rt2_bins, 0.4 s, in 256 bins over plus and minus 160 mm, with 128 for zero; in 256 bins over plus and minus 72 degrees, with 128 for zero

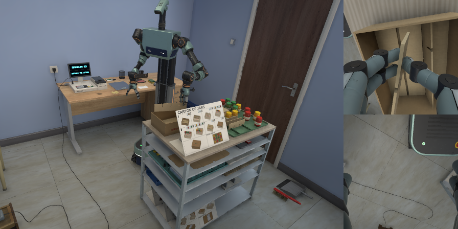R 98 -278 802, 0 1 -100, -9 100 1, 126, tips 0 -75 146, 12 74 147, -12 74 147. L 437 451 1036, -6 -7 -100, 65 76 -9, 0, tips 0 8 144, 12 -5 146, -12 -8 145. Base. Camera 1970 1059 1751, -81 -37 -45, -45 89 9

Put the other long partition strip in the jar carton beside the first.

0 128 128 128 128 128 128 0 128 128 128 128 128 128 128 128 128 130 133 107 122 133 130 255 128 128 128 128 129 128 128 127 129 128 128 128
